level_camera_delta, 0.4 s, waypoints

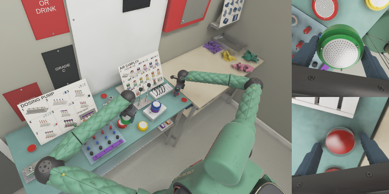R 413 1133 1076, 0 100 0, 42 0 91, 70. L -8 978 662, 0 100 0, 88 0 -48, 76. Base. Camera 1152, 9 75 66, 99 -12 0

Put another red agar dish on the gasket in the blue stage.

R500501500500500500478 L500500500500500500493 B500500500
